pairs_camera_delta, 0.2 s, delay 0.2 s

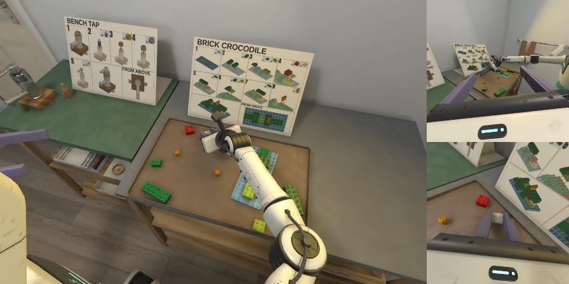R -23 -34 865, -35 -16 92, 89 -37 27, 31. L -420 20 526, 96 -17 20, 26 56 -78, 128. Base. Camera 692, -1 -60 -80

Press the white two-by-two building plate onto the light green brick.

R: position x=+10 y=-13 z=-45 rotation rx=-0.5 ry=+3.4 rz=+4.0 grip=-31 | base forward=+0 left=+0 turn_left=+0.0
